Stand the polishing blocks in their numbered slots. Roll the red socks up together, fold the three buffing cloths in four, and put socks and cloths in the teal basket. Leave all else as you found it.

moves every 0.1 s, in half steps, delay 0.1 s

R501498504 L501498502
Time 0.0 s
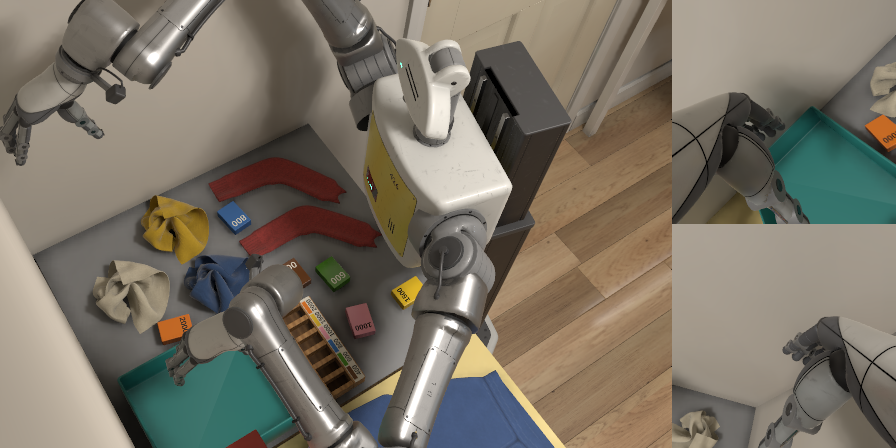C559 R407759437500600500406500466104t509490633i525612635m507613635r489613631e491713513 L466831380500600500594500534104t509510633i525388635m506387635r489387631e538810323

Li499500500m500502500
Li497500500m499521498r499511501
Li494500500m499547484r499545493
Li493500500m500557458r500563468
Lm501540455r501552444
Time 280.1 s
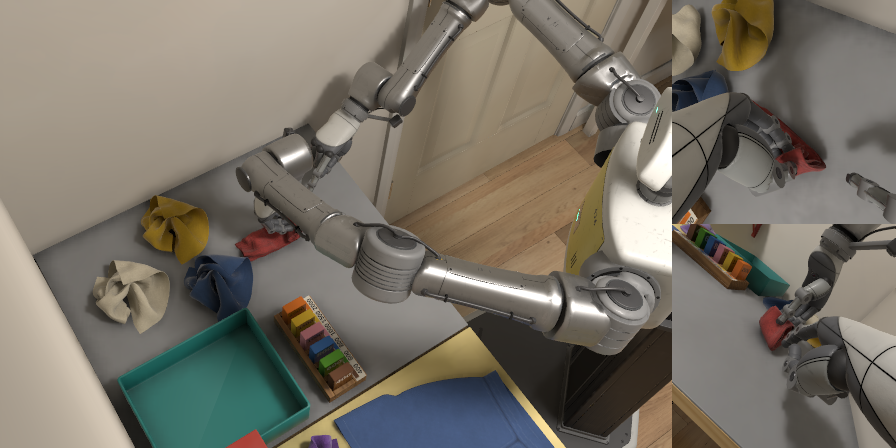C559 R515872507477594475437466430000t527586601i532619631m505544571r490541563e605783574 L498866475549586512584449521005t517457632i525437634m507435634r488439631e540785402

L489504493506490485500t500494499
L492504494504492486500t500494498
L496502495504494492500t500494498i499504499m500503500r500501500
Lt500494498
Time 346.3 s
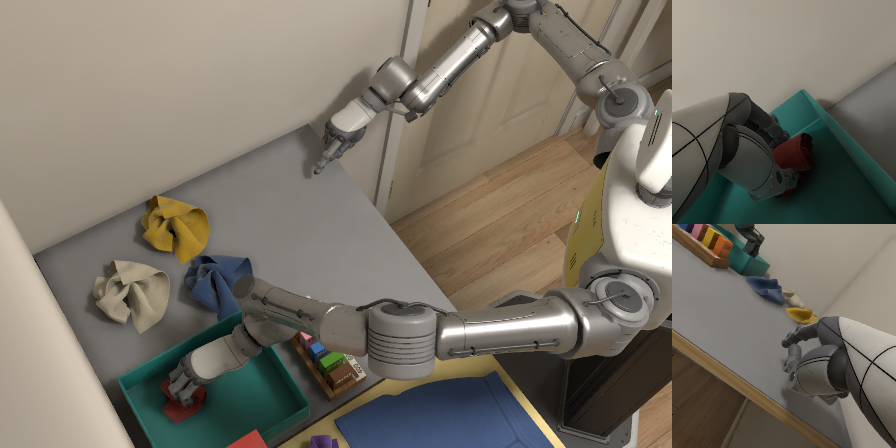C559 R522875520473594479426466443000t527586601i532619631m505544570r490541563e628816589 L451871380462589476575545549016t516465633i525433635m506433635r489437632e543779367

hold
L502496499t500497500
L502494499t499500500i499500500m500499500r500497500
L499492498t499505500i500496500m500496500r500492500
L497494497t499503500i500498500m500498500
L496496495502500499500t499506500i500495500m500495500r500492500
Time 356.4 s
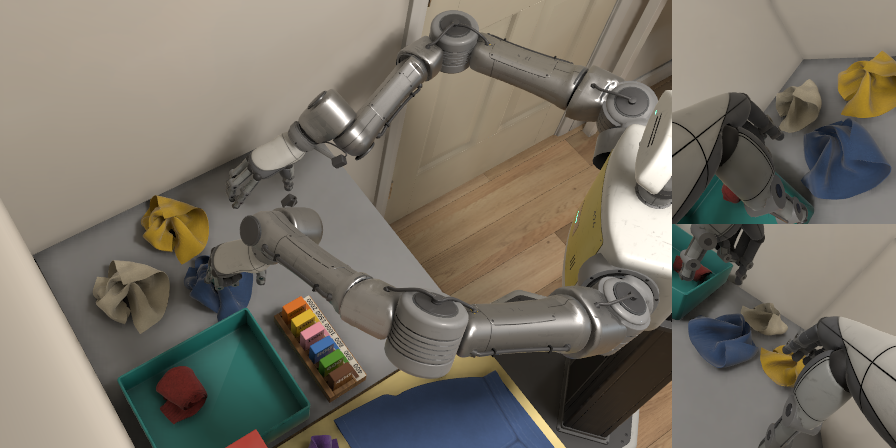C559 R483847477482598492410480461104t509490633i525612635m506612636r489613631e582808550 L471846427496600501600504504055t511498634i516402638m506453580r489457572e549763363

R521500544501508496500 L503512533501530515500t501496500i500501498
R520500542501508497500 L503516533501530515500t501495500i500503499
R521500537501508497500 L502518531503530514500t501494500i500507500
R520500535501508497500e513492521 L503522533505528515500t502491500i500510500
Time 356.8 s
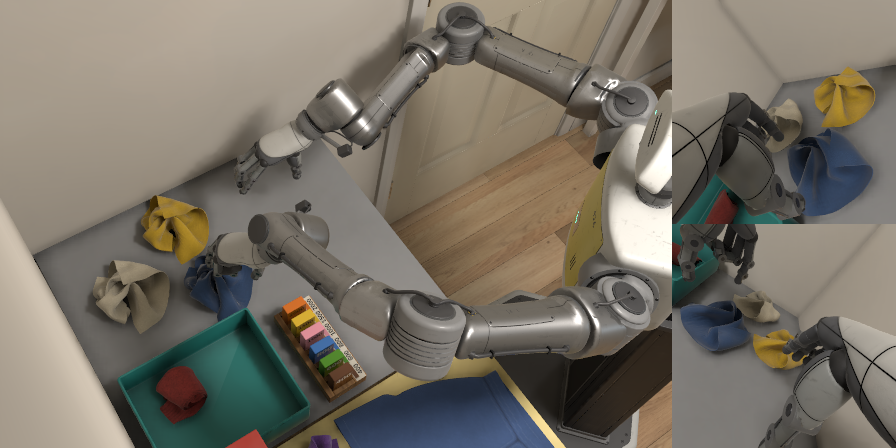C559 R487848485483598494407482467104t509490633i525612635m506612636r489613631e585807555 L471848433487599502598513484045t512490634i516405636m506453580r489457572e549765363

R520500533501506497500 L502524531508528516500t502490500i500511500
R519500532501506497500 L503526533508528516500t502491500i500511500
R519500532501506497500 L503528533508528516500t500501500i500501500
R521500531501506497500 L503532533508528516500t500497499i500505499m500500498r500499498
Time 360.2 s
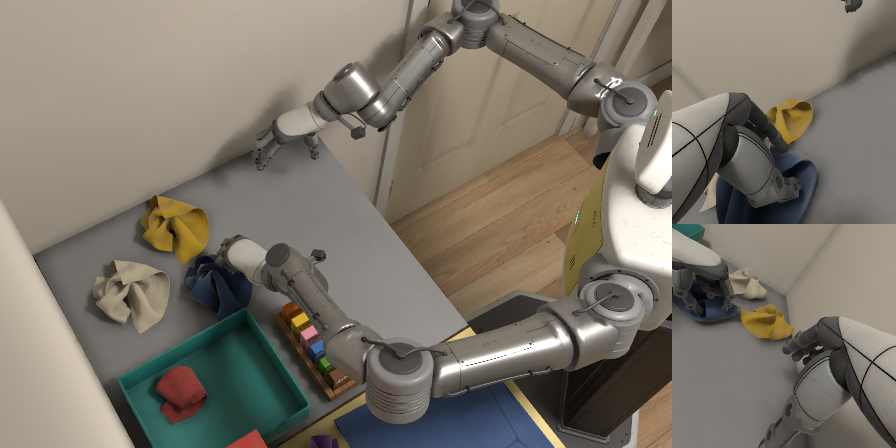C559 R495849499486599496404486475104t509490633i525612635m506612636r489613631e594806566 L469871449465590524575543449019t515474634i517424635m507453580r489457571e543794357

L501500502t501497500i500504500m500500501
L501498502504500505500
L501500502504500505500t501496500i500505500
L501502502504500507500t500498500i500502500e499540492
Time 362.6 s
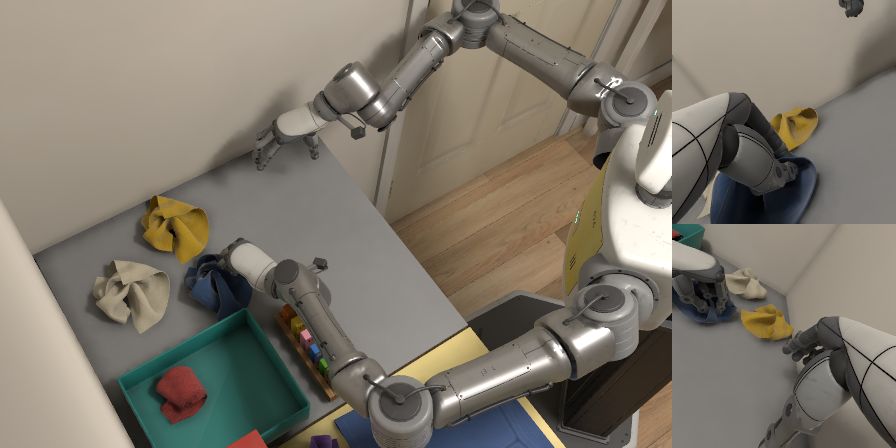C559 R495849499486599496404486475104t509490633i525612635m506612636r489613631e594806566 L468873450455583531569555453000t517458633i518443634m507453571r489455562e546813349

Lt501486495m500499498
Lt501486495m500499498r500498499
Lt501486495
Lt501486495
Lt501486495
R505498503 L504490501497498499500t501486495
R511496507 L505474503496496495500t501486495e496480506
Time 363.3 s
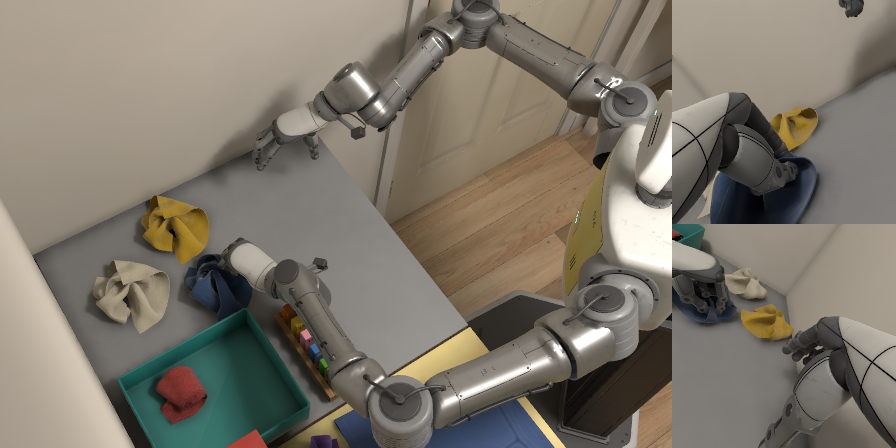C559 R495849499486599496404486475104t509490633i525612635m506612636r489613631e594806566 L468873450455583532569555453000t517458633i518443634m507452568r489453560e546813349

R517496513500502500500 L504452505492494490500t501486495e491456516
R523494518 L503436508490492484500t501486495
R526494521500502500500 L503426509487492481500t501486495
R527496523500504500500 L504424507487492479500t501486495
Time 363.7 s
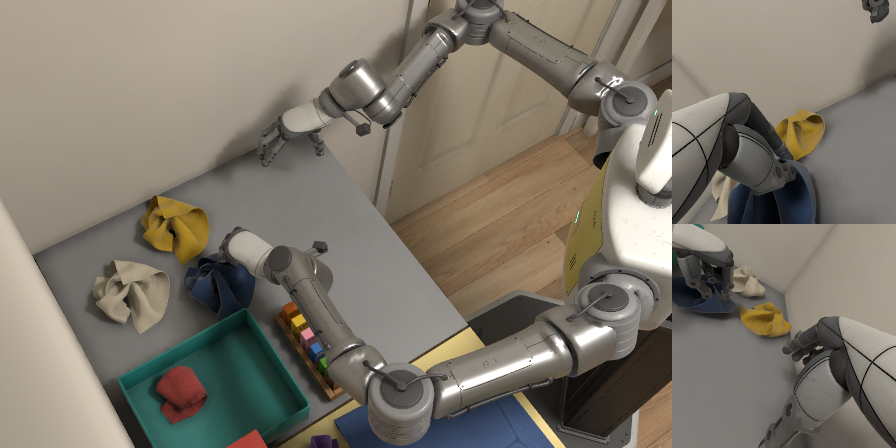C559 R499848502486599497404486476104t509490633i525612635m506612636r489613631e596806569 L468863450461589525576547454000t517458633i518443634m507452568r489453560e545804351

R527494523 L506422506487492481500t501486495
R525492519 L507424508490490482500t501486495
R525492519502502499500 L510426511493488485500t501486495
R522494516501504497500 L513426513494488489500t501486495
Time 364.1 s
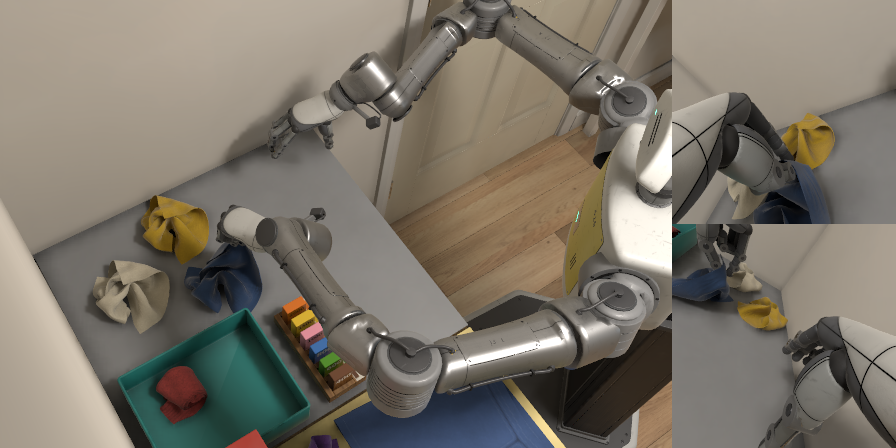C559 R504847506486599497404486478104t509490633i525612635m506612636r489613631e601805573 L469848451471594515584533456000t517458633i518443634m507452568r489453560e544787357

R520494516 L515428512496488493500t501486495
R522494514500502500500 L513428513498488494500t501486495
R522494516500504500500 L513428515498488494500t501486495
R522494516 L515428514498486494500t501486495
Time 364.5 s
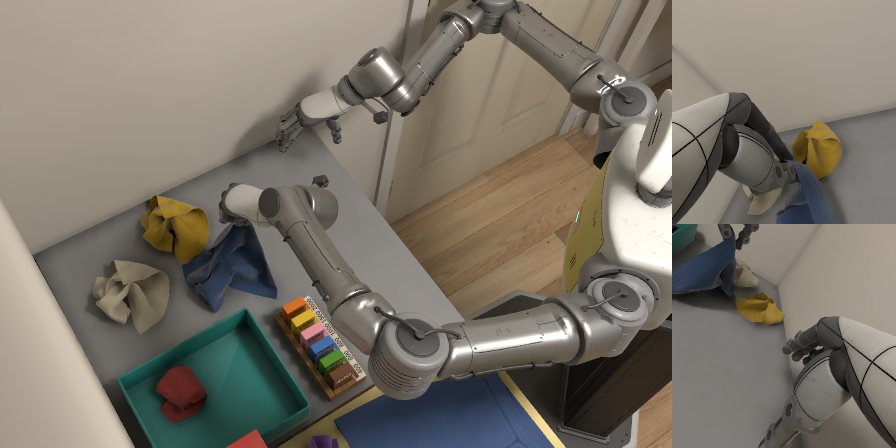C559 R508846509486599498403486480104t509490633i525612635m506612636r489613631e605804576 L472834454475596511589527463000t517458633i518443634m507452568r489453560e545779360

R522494516500502500500 L515428514496486495500t501486495
R522494516500502500500 L515428514496486495500t501486495
R522492514500504500500 L515428514498488494500t501486495
R522492514 L513430515499488496500t501486495
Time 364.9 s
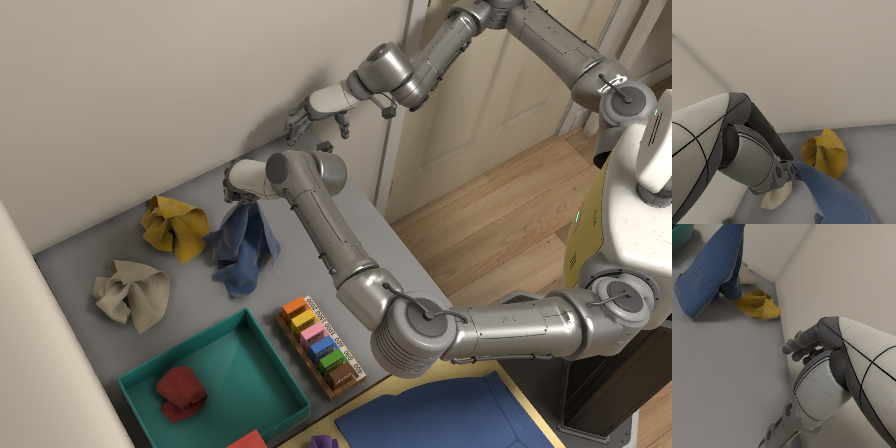C559 R512845513487599498403486482104t509490633i525612635m506612636r489613631e609804579 L475819457478597507593523471000t517458633i518443634m507452568r489453560e546771365

R523492513500502500500 L513430515499488498500t501486495
R524492515500502500500 L514428516499486498500t501486495
R526492514e518488511 L516428518500488500500t501486495e503482528
R525492513500502500500 L515430518498488501500t501486495e511464539
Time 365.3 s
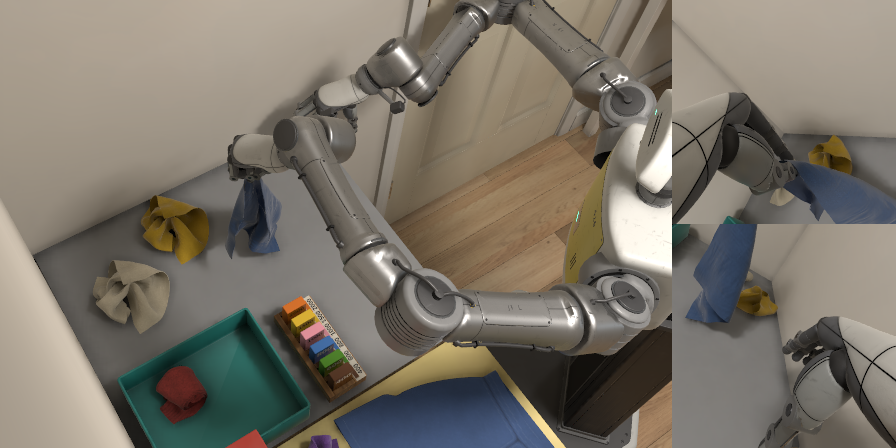C559 R516844516486599498402486484104t509490633i525612635m506612636r489613631e613803582 L477805460480598505596521480000t517458633i518443634m507452568r489453560e547764371

R523492511500504500500 L514432516498488501500t501486495
R523492511 L515426518500486500500t501486495
R521492512 L513438515500488500500t501486495
R515494508499502498500 L510452509500492500500t501486495
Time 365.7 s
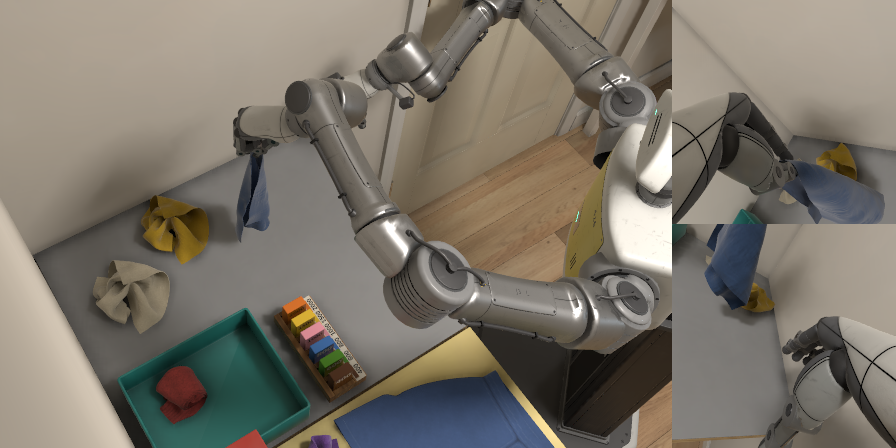C559 R521843519486599498402486486104t509490633i525612635m506612636r489613631e617801585 L480791464479598502597521488000t517458633i518443634m507452568r489453560e550756378

R509496503 L506470504501494502500t501486495
Lt501486495
Lt501486495
Lt501486495
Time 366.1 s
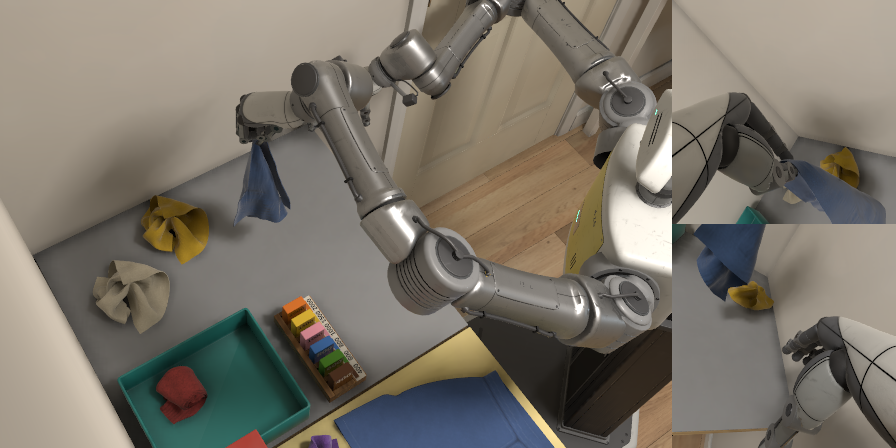C559 R523842520487599498402487487104t509490633i525612635m506612636r489613631e619800586 L481786465479598502597522492000t517458633i518443634m507452568r489453560e551752381

Lt501486495
Lt501486495
Lt501486495
Lt501486495
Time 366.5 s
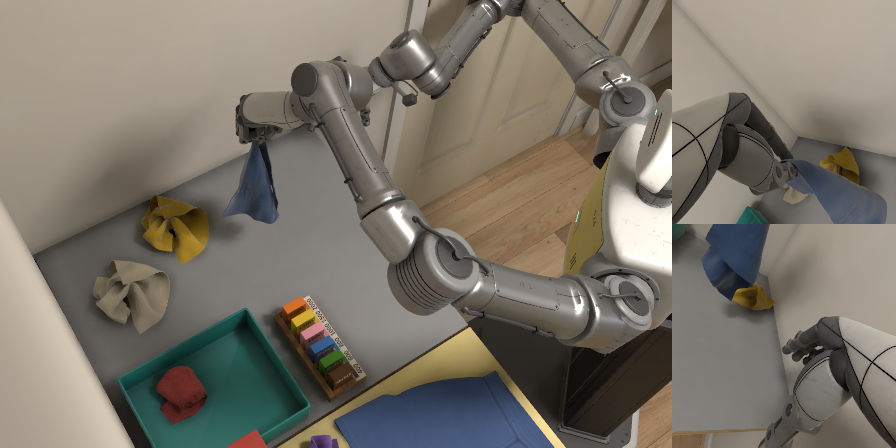C559 R522842520487599498402487487104t509490633i525612635m506612636r489613631e619800586 L480786465478598502597522492000t517458633i518443634m507452568r489453560e551752381

Lt501486495
R503498497 L503498495t501486495
R503498495 Lt501486495
Lt501486495
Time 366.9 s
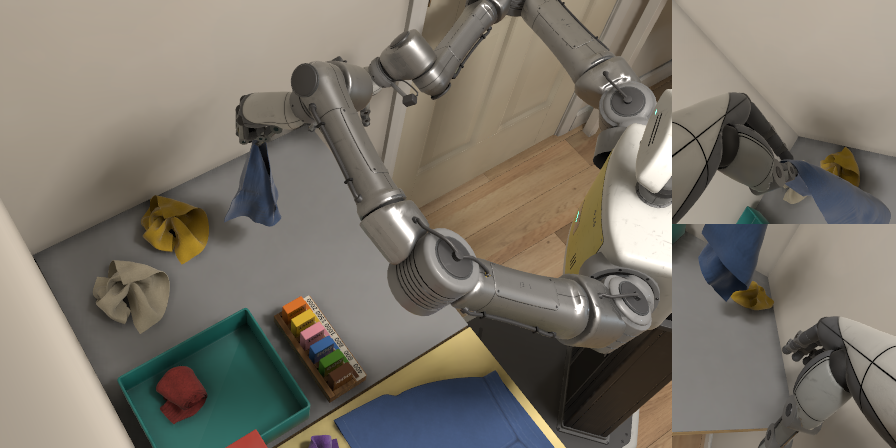C559 R523842519487599498402487487104t509490633i525612635m506612636r489613631e619800586 L480786464478598502597522492000t517458633i518443634m507452568r489453560e551752381

Lt501486495
L502500499t501486495
Lt501486495
Lt501486495
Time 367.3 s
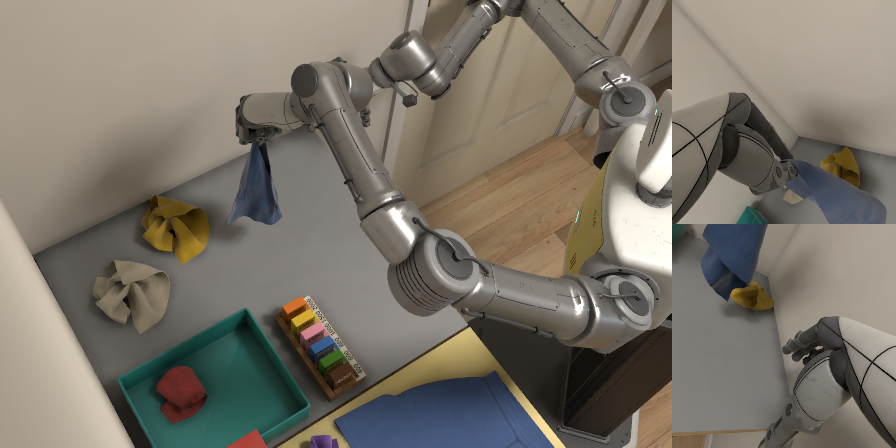C559 R523842519487599498402487487104t509490633i525612635m506612636r489613631e619800586 L480786465478598502597522492000t517458633i518443634m507452568r489453560e551752381

Lt501486495
Ri499500500m500499500 Lt501486495
Ri497500500m499480497r500490501 Lt501486495
Ri494500500m499449480r499456493 Lt501486495
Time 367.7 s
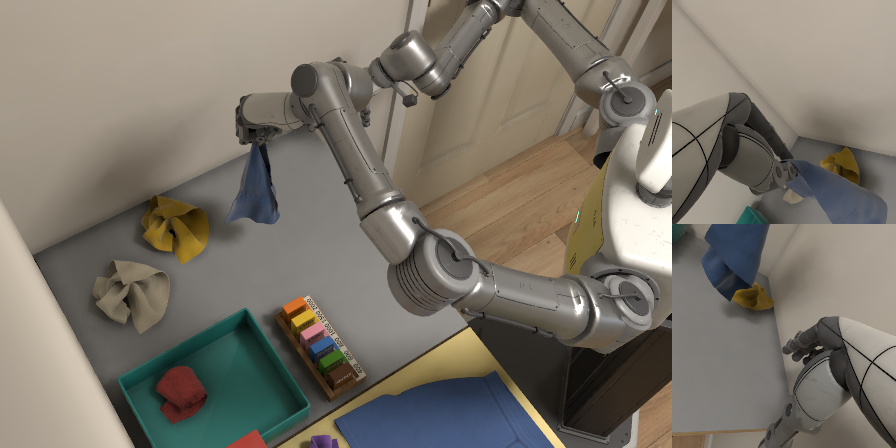C559 R523842519487599498402487487104t509490633i525612635m506611636r489613631e619800586 L480787465478598502597522492000t517458633i518443634m507452568r489453560e551753381

Ri493500499m500444459r499437468 Lt501486495
Ri494500500m501461454r500448443 Lt501486495
Rm501486471r500477451 Lt501486495
Rr501496475 Lt501486495
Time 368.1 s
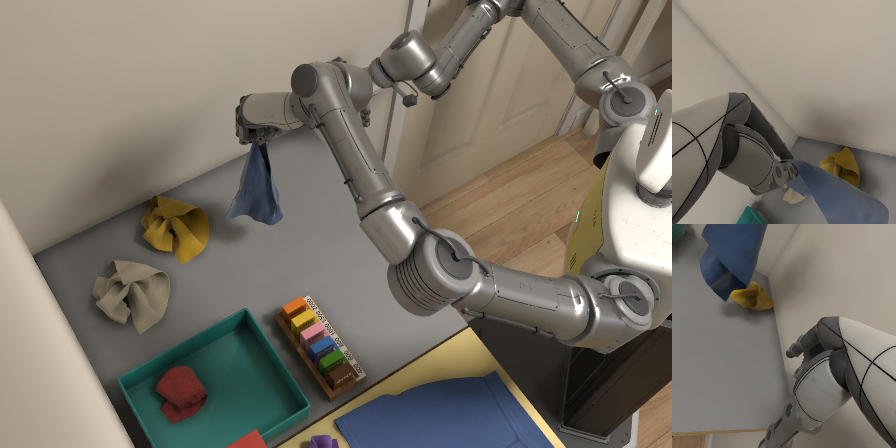C559 R523842519487599498402487487074t509490633i517611635m506549590r488544586e619800586 L480786465478598502597522492000t517458633i518443634m507452568r489453560e551753381

Rm500499493r501500492 Lt501486495
Lt501486495
Lt501486495
Lt501486495
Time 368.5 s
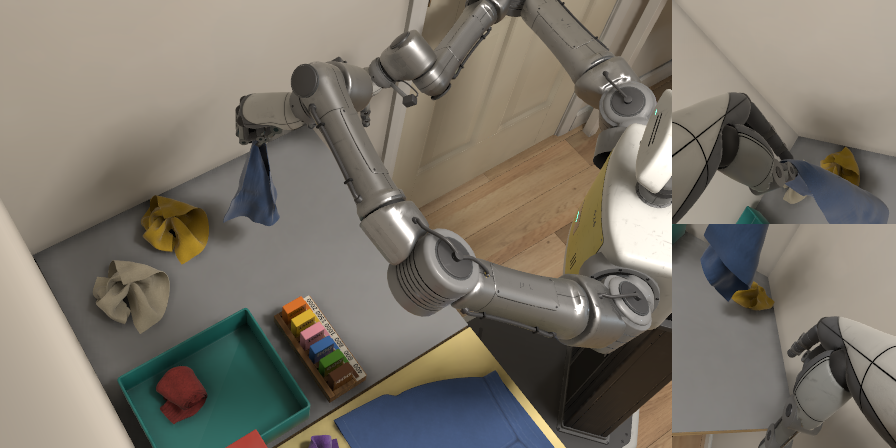C559 R523842519487599498402487487074t509490633i516612634m506547581r489543571e619800586 L480786465478598502597522492000t517458633i518443634m507452568r489453560e551753381

Lt501486495
Lt501486495
Lt501486495
Lt501486495
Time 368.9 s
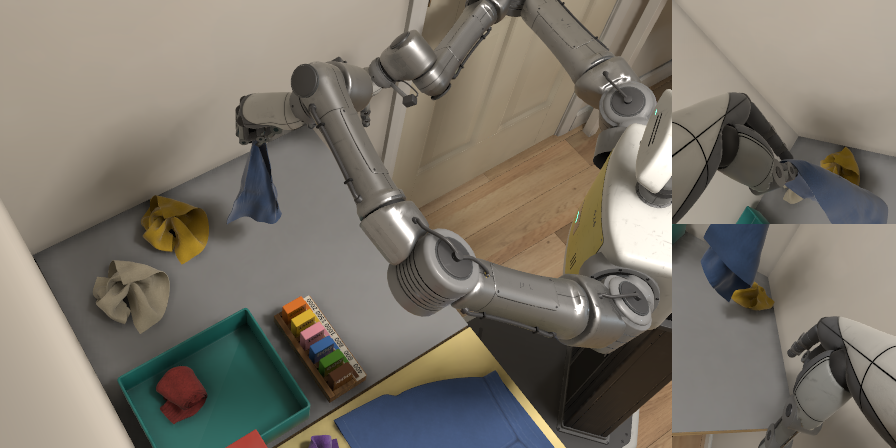C559 R523842519487599498402487487074t509490633i516612634m506547580r489543571e619800586 L480786465478598502597522492000t517458633i518443634m507452568r489453560e551753381

Lt501486495
Lt501486495
Lt501486495
Lt501486495
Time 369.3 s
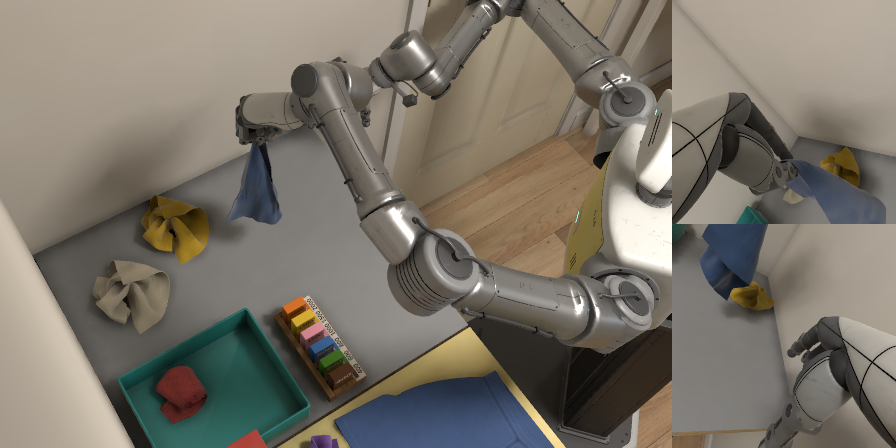C559 R523842519487599498402487487074t509490633i516612634m506547580r489543571e619800586 L480786465478598502597522492000t517458633i518443634m507452568r489453560e551753381

Lt501486495
Lt501486495
Lt501486495
Lt501486495
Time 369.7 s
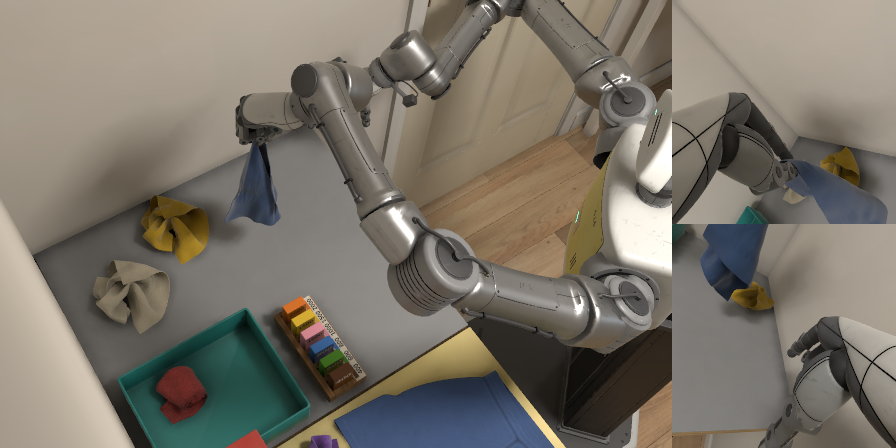C559 R523842519487599498402487487074t509490633i516612634m506547580r489543571e619800586 L480786465478598502597522492000t517458633i518443634m507452568r489453560e551753381

Lt501486495
Lt501486495
Lt501486495
Lt501486495
Lt501486495
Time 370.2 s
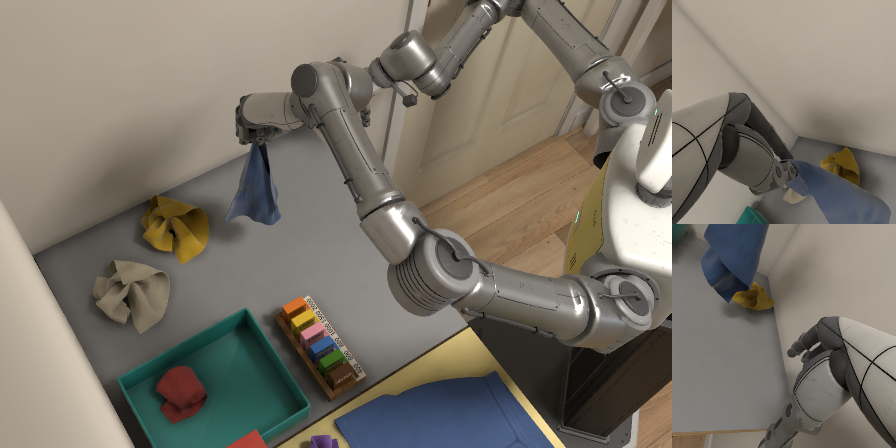C559 R523842519487599498402487487074t509490633i516612634m506547580r489543571e619800586 L480786465478598502597522492000t517458633i518443634m507452568r489453560e551753381

Lt501486495
Lt501486495
Lt501486495
Lt501486495
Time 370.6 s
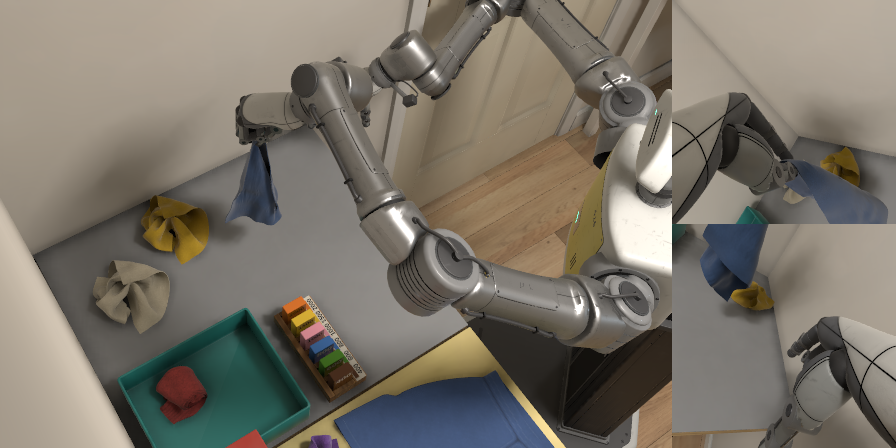C559 R523842519487599498402487487074t509490633i516612634m506547580r489543571e619800586 L480786465478598502597522492000t517458633i518443634m507452568r489453560e551753381

Lt501486495
Lt501486495
Lt501486495
Lt501486495
Lt501486495
Lt501486495
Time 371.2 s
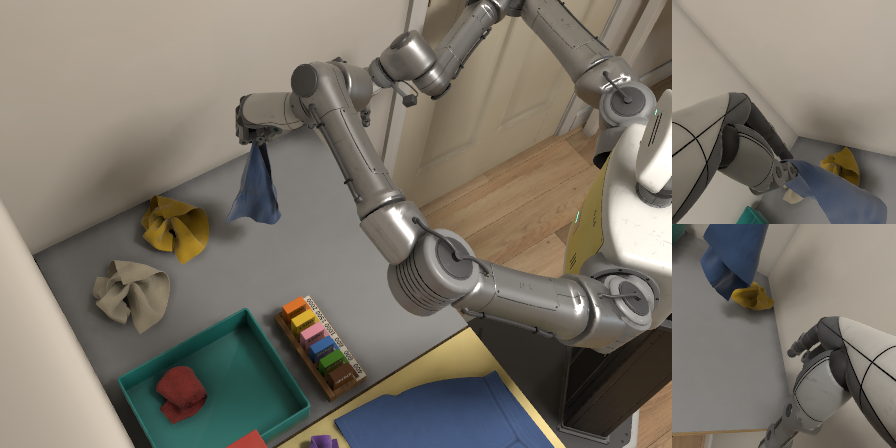C559 R523842519487599498402487487074t509490633i516612634m506547580r489543571e619800586 L480786465478598502597522492000t517458633i518443634m507452568r489453560e551753381

Lt501486495
Lt501486495
Lt501486495
Lt501486495
Lt501486495
Lt501486495
Lt501486495
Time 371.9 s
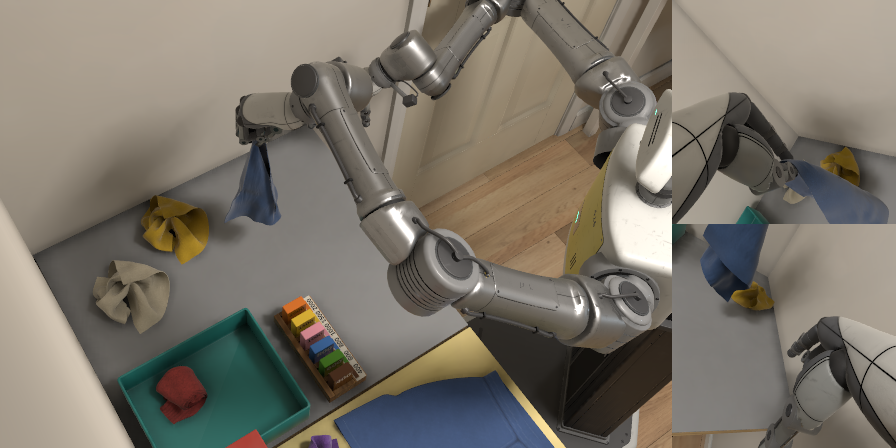C559 R523842519487599498402487487074t509490633i516612634m506547580r489543571e619800586 L480786465478598502597522492000t517458633i518443634m507452568r489453560e551753381

Lt501486495
Lt501486495
Lt501486495
Lt501486495
Lt501486495
Lt501486495
Lt501486495
Lt501486495
Lt501486495
Lt501486495
Lt501486495
Lt501486495
Lt501486495
Lt501486495
Lt501486495
Lt501486495
Lt501486495
Lt501486495
Lt501486495
Lt501486495
Lt501486495
Lt501486495
Lt501486495
Lt501486495
Lt501486495
Lt501486495
Lt501486495
Lt501486495
Lt501486495
Lt501486495
Lt501486495
Lt501486495
Lt501486495
Lt501486495
Lt501486495
Lt501486495
Lt501486495
Lt501486495
Lt501486495
Lt501486495
Lt501486495
Lt501486495
Lt501486495
Lt501486495
Lt501486495
Lt501486495
Lt501486495
Lt501486495
Lt501486495
Lt501486495
Lt501486495
Lt501486495
Lt501486495
Lt501486495
Lt501486495
Lt501486495
Lt501486495
Lt501486495
Lt501486495
Lt501486495
Lt501486495
Lt501486495
Lt501486495
Lt501486495
Lt501486495
Lt501486495
Lt501486495
Lt501486495
Lt501486495
Lt501486495
Lt501486495
Lt501486495
Lt501486495
Lt501486495
Lt501486495
Lt501486495
Lt501486495
Lt501486495
Lt501486495
Lt501486495
Lt501486495
Lt501486495
Lt501486495
R501498497498502501500t501505501i500492502 L503498497497500499500t501486495
R503496495494504502500t501509501i500489502 L507498496495498497500t501486495
R505494490489506504500t502511501i500487501 L509498497493494498500t501486495
R508492485484510503500t502510500i500490500 L513498496489492498500t501486495
R507490483480512504500t502509500i500491500 L515500495486492496500t501486495
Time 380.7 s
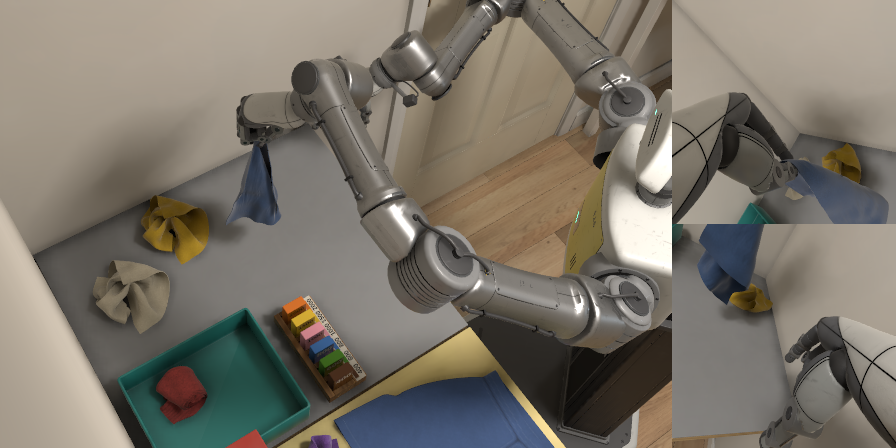C559 R523842518486599494402485490059t510499634i516600636m506547580r489543571e620801586 L481787464480598499598520493000t517458633i518443634m507452568r489453560e551752383

R506490481478512503500t501509500i500497500 L517500494486490496500t501486495
R506492481478512503500t501503500i500497500 L517500494486490496500t501486495
R508492480479512505500t500503500 L517500494486490496500t501486495
R508492480479512505500t500502500i500498500 L515500495486490496500t501486495
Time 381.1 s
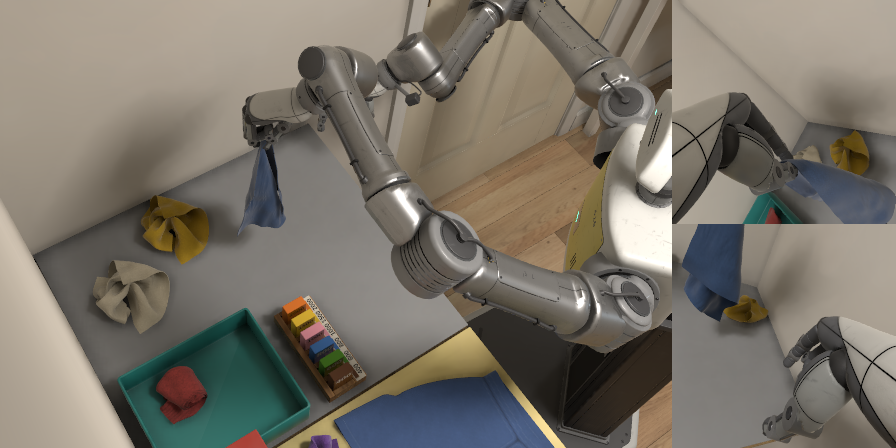C559 R524840514482597481402482501045t512509634i516593636m506547580r489543571e621805587 L484787463483598488598517497000t517458633i518443634m507452568r489453560e553749387

R509492482479512505500t500499500i500501500 L515500493486490496500t501486495
R507492483480512503500t500501500i500499500 L517500494486490496500t501486495
R508492480480512503500t500505500i500494500m500500499 L516500492484490497500t501486495
R508492478478512503500t500514499i501486499m501500497r500500497 L516500492484490497500t501486495
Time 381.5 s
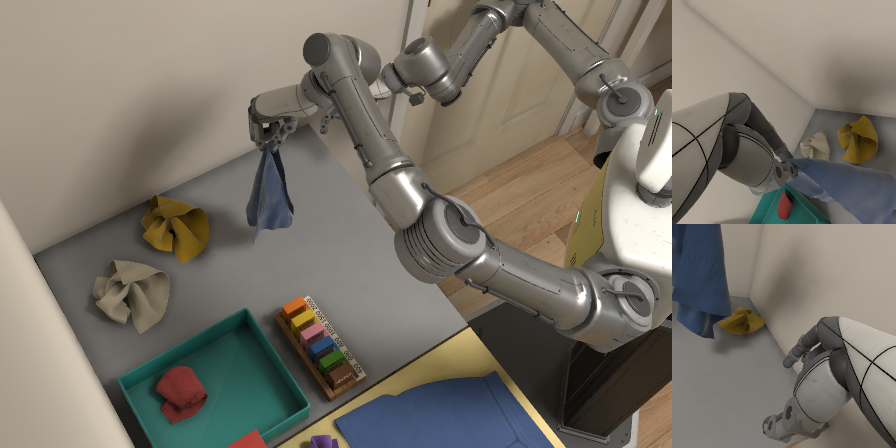C559 R525839510477592469403480512044t512509634i516592636m506547580r489543571e623810587 L487787462486596477599515503000t517458633i518443634m507452568r489453560e554748393

R508492480479512505500t500497500i500501500m501500500r501500500 L517500494486492496500t501486495
R506492481479512505500t499497500i500505500m500500501e501526497 L515500495486490496500t501486495
R508492480479512505500t499496500i499506500r500500502 L515502493486490496500t501486495
R508494480478512503500t500498500i500503500 L515502493486490496500t501486495
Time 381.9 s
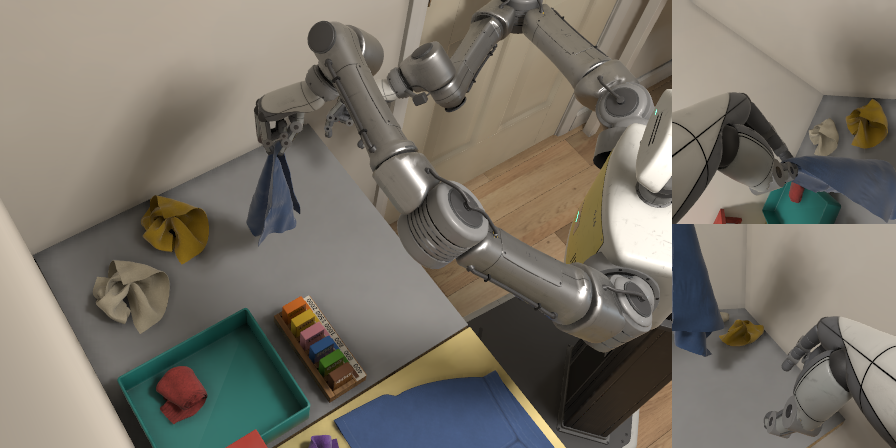C559 R526837506471586457405480524039t512512634i516588636m507547580r490543570e624815587 L490787460491594467599513508000t517458633i518443634m507452568r489453560e555747398

R508494480480512503500 L516502492485490494500t501486495
R508492478480512504500 L516500492485490494500t501486495
R508492478479512505500 L516500492486490496500t501486495
R508492480479512505500 L515500493486490496500t501486495
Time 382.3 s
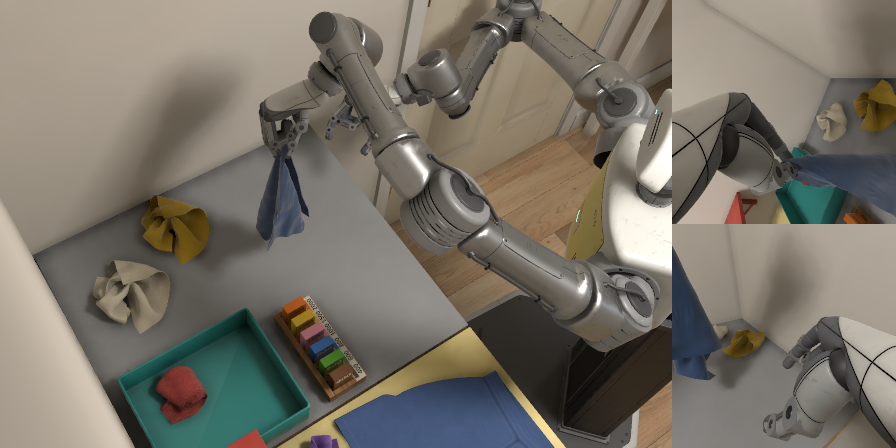C559 R527836502465578448408482535042t512511634i516591636m506547580r489543571e624821587 L493788459497590457598510514000t517458633i518443634m507452568r489453560e556746404

R508494480478512503500 L515502493486490496500t501486495
R508494478480512503500 L515502493486492496500t501486495e510498535
R508492478480512504500 L516502492484492497500t501486495e514496535
R508494478479512505500 L516500492484490497500t501486495e512498536
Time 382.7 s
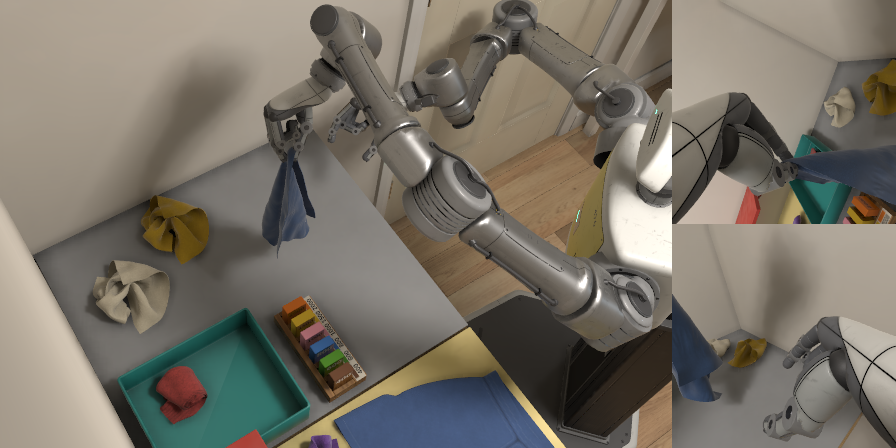C559 R528834498458568440412486545042t512511634i516591636m506547580r489543571e623830584 L496788458502585448598509520000t517458633i518443634m507452568r489453560e558746409

R508494478479512505500 L515500493486490496500t501486495e510502535
R508494478478514503500 L515502493486490496500t501486495e509504533
R508494478480512503500 L514502491486490496500t501486495e509506533
R508492478480512504500 L516502490486490496500t501486495e509504533
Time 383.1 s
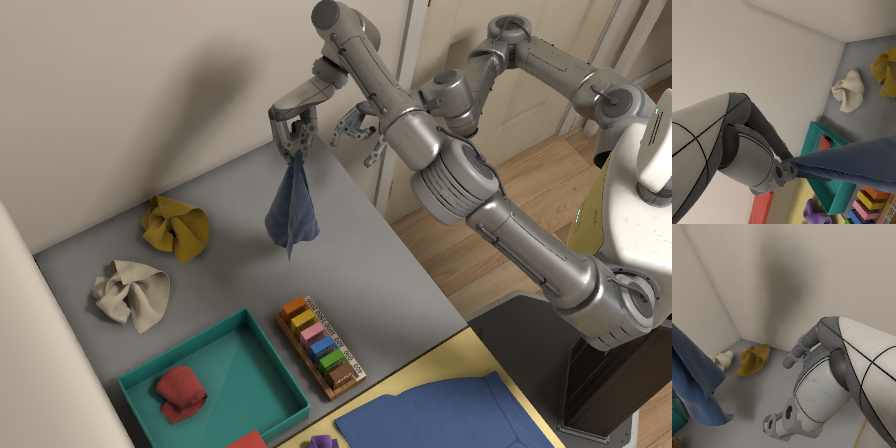C559 R529833494451557434417491555042t512511634i516591636m506547580r489543571e622839581 L499789456508579440596509525000t517458633i518443634m507452568r489453560e560745416

R508492478479512505500 L516500492486490496500t501486495e509506533
R508494478480512504500 L515500493488492496500t501486495e508508531
R507496483486510503500 L511500494491494497500t501486495e507506527
R504496488490506501500 L507500496493496498500t501486495e504506520
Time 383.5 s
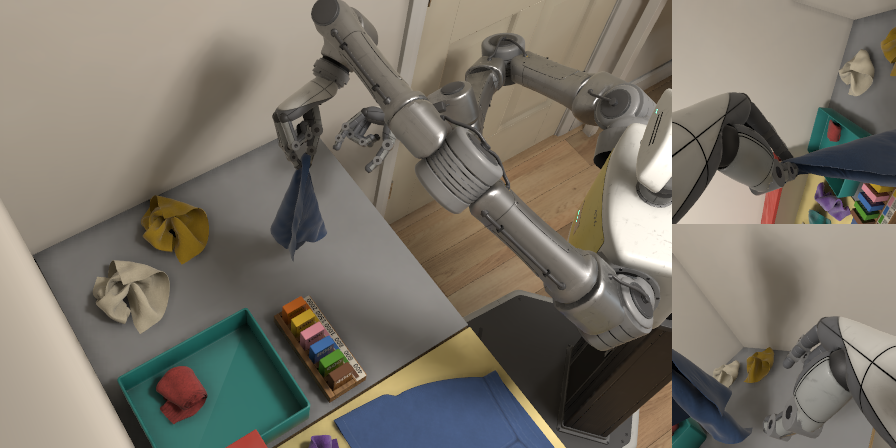C559 R530831491444547431421497562042t512511634i516591636m506547580r489543571e621848575 L502789455514574434595510530000t517458633i518443634m507452568r489453560e562745421

Lt501486495e502506512
Lt501486495
Lt501486495
Lt501486495
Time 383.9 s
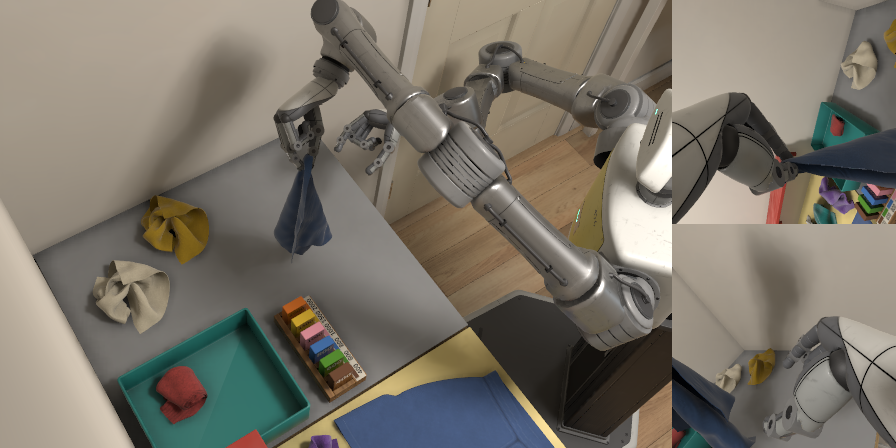C559 R530831489441542431424500565042t512511634i516591636m506547580r489543571e620851573 L503789455516571431594510532000t517458633i518443634m507452568r489453560e563745423

Lt501486495
Lt501486495
Lt501486495
Lt501486495
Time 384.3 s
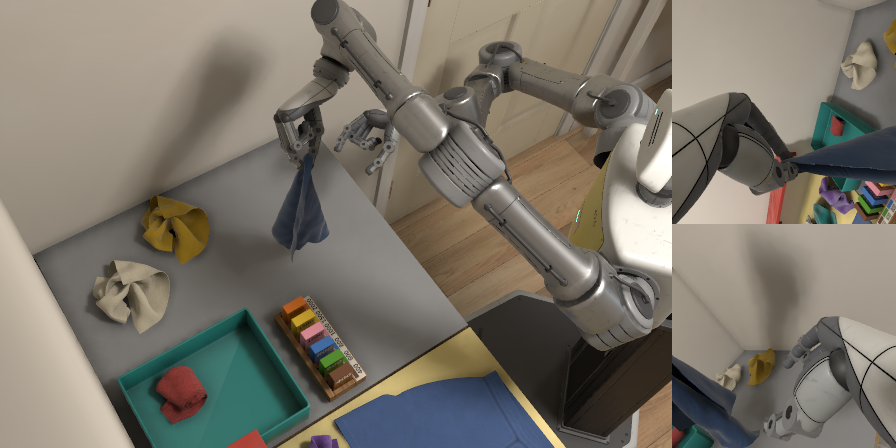C559 R530830489441542431424500565042t512511634i516591636m506547580r489543571e620851573 L503789455516571431594510532000t517458633i518443634m507452568r489453560e563745423

Lt501486495
Lt501486495
Lt501486495
Lt501486495
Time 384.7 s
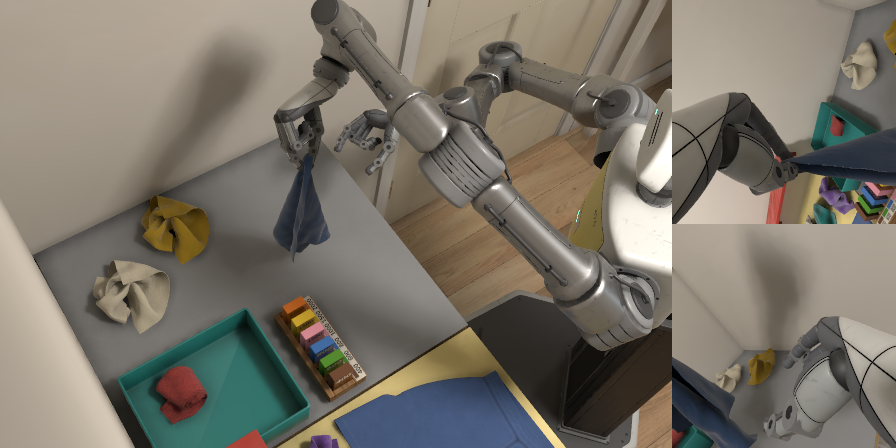C559 R530831489441542431424500565042t512511634i516591636m506547580r489543571e620851573 L503789455516571431594510532000t517458633i518443634m507452568r489453560e563745423

Lt501486495
Lt501486495
Lt501486495
Lt501486495
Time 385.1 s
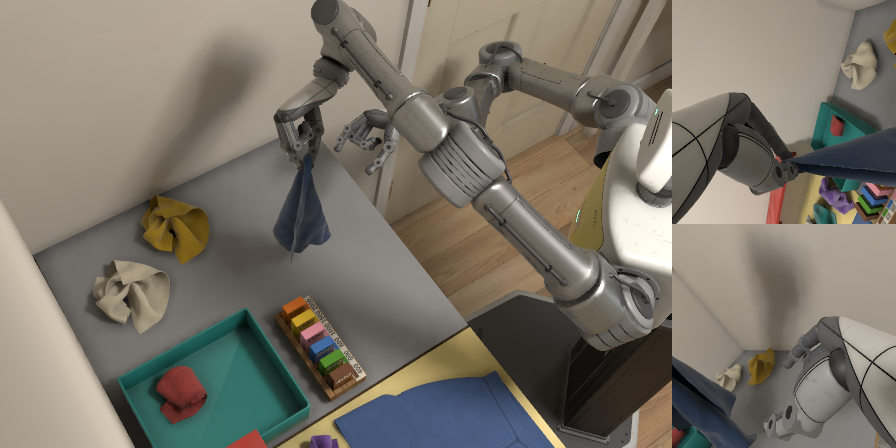C559 R530831489441542431424500565042t512511634i516591636m506547580r489543571e620851573 L503789455516571431594510532000t517458633i518443634m507452568r489453560e563745423

Lt501486495
Lt501486495
Lt501486495
Lt501486495
